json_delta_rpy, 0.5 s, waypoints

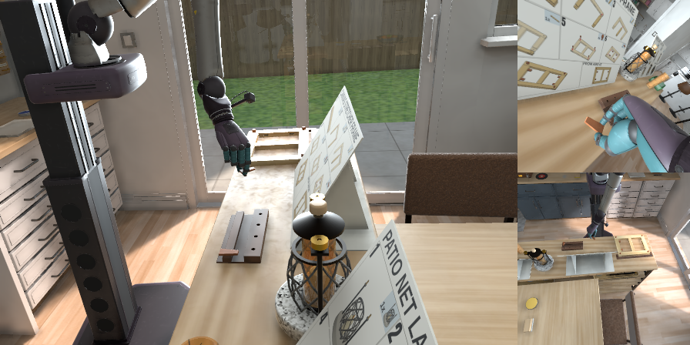R 440 -149 88, 1 -2 -100, 48 -88 2, 7, tips 15 32 124, 16 62 125, 6 45 65, -10 42 58, -21 41 52. Base. Camera 518 -1178 552, -3 91 -42, 100 0 -7

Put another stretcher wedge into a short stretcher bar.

{"arm": {"position": {"x": 25.0, "y": 144.9, "z": 5.2}, "rotation": {"roll": -0.2, "pitch": -0.3, "yaw": 21.9}, "grip": 0.00, "thumb": {"thumb_x": 0.3, "thumb_y": 4.5, "thumb_z": -1.0}, "index": {"index_x": 0.3, "index_y": -5.9, "index_z": -1.7}, "middle": {"middle_x": 0.0, "middle_y": -1.0, "middle_z": 1.0}, "ring": {"ring_x": 0.0, "ring_y": 0.2, "ring_z": 0.9}, "little": {"little_x": 0.0, "little_y": -0.9, "little_z": 0.9}}, "base": {"forward": 0.0, "left": -0.2, "turn_left": 0.0}}
